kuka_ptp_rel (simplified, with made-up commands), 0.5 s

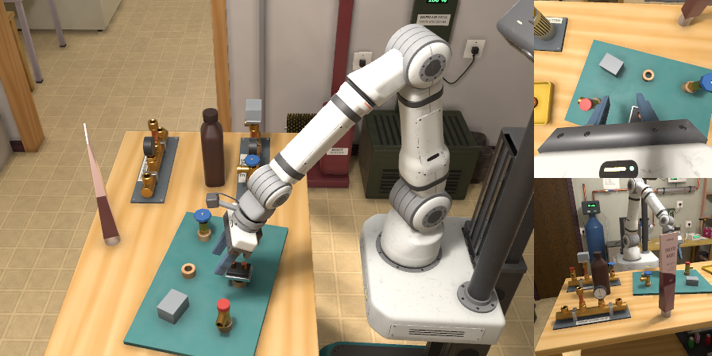R joints -25 7 126 -21 19 31, 515 187 136, 48 10 -87, 21 -98 0, 48. Torso joints 551. Base. Camera 371 989 1035, 4 -77 -64, -100 -6 0

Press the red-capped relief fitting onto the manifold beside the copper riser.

PTP_REL {A1 -9.19, A2 1.22, A3 0.49, A4 -4.50, A5 -1.29, A6 5.92}
